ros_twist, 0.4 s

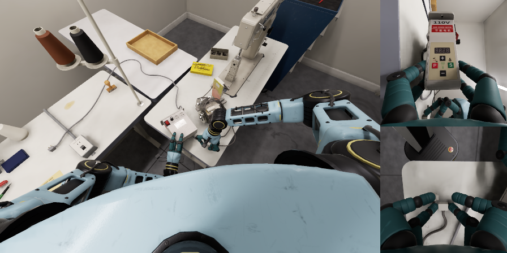R 304 -146 26, -17 17 -97, 72 69 -1, 24, tips 19 -20 109, 19 20 109, -19 17 132, -19 -19 132. L 365 -5 68, 93 -37 5, -6 -1 100, 49, tips 19 30 131, 19 -35 131, -19 -35 131, -19 30 131. Base. Head -12 65. Camera 114 -14 716, 42 -9 -90, -21 -98 0

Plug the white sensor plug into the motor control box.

right_twist: {linear: {x: 0.000, y: 0.000, z: 0.000}, angular: {x: 0.00, y: 0.00, z: 0.00}}
right_gripper: {position: 0.024}
right_thumb: {thumb_x: 0.000, thumb_y: 0.000, thumb_z: 0.000}
right_index: {index_x: 0.000, index_y: 0.000, index_z: 0.000}
right_middle: {middle_x: 0.000, middle_y: -0.019, middle_z: -0.002}
right_ring: {ring_x: 0.000, ring_y: 0.013, ring_z: 0.000}
left_twist: {linear: {x: 0.000, y: 0.000, z: 0.000}, angular: {x: 0.00, y: 0.00, z: 0.00}}
left_gripper: {position: 0.034}
left_thumb: {thumb_x: 0.000, thumb_y: 0.000, thumb_z: 0.000}
left_index: {index_x: 0.000, index_y: 0.000, index_z: 0.000}
left_middle: {middle_x: 0.000, middle_y: 0.000, middle_z: 0.000}
left_ring: {ring_x: 0.000, ring_y: 0.000, ring_z: 0.000}
cmd_vel: {linear: {x: 0.000, y: 0.000}, angular: {z: 0.000}}
head: {pan: 0.00, tilt: 0.00}
